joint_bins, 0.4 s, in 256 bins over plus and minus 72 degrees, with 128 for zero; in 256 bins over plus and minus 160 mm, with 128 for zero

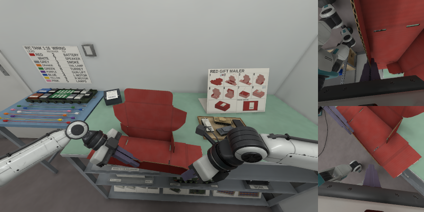R joints 71 53 -84 133 75 -69 46, 333 -89 70, 7 37 -93, 57 -78 -27, 0. L joints 33 53 -46 109 97 -69 121, 383 110 48, -8 -70 -71, 100 -10 -1, 3. Torso joints 350. Base. Head 2 38. Camera 156 4 532, 79 3 -61, 4 -100 0

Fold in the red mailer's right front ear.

124 125 127 119 124 132 127 0 128 128 128 128 128 128 128 0 128 128 128 128 128 128
